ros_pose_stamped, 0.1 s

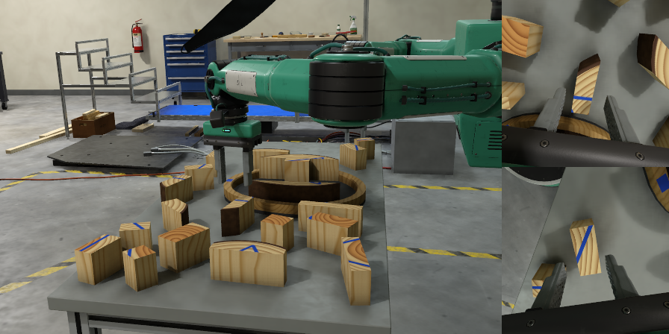R 400 -254 109, 1 0 -100, 76 65 1, 50. L 589 289 108, -1 0 -100, 99 -15 -1, 49. Camera 243 1321 441, 28 -92 -27, -96 -28 -3
right_pose: {position: {x: 0.3997, y: -0.2539, z: 0.1093}, orientation: {x: 0.419, y: 0.908, z: 0.002, w: 0.004}}
right_gripper: {position: 0.0500}
left_pose: {position: {x: 0.5891, y: 0.2894, z: 0.1084}, orientation: {x: -0.760, y: -0.650, z: 0.006, w: 0.003}}
left_gripper: {position: 0.0494}

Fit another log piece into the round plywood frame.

right_pose: {position: {x: 0.3998, y: -0.2539, z: 0.1094}, orientation: {x: 0.419, y: 0.908, z: 0.002, w: 0.004}}
left_pose: {position: {x: 0.5884, y: 0.2888, z: 0.1061}, orientation: {x: -0.760, y: -0.650, z: 0.003, w: 0.002}}
